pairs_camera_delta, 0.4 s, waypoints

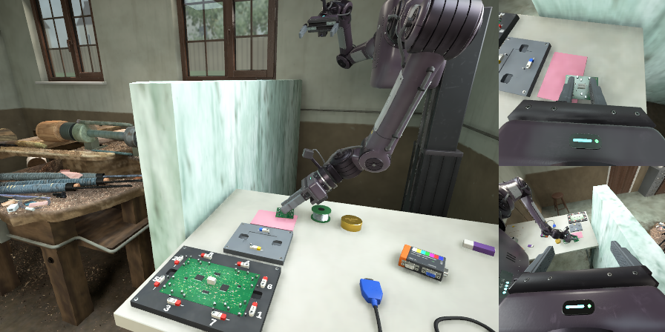R 258 -511 1008, -42 71 -57, -88 -17 44, 110. L 105 117 755, -75 60 27, 18 -21 96, 28. Camera 375, 0 -95 -32

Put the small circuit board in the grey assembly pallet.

R: position x=+0 y=+0 z=+0 | L: position x=+1 y=+2 z=+1 rotation rx=+0.6 ry=+0.0 rz=-0.2
